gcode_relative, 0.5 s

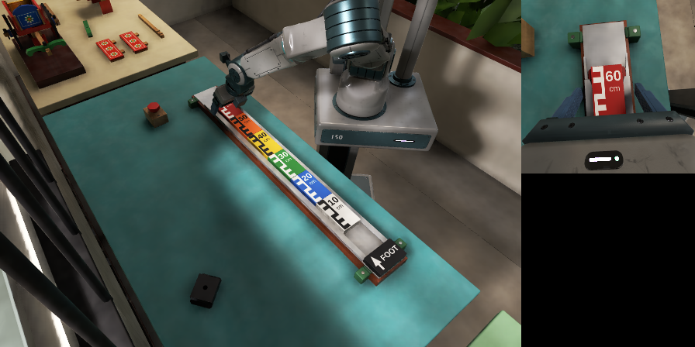R 87 -411 53, -39 -33 -86, -66 75 1, 90. Base. Camera 998 -218 785, -65 -6 -75, -9 100 -1

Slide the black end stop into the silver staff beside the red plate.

G91 G1 X85.7 Y8.5 Z33.6 A0.0 B0.4 C3.9 S89.9
